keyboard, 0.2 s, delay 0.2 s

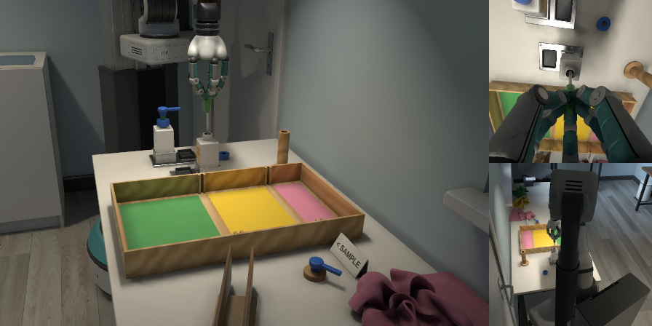R -86 304 1195, 1 100 -1, 88 -1 -47, 7, tips 0 -13 146, 12 -4 146, 7 9 146, -6 9 147, -11 -4 146. Base. Camera 543, 1 39 92, 100 -3 0

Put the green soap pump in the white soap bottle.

> f22 x7
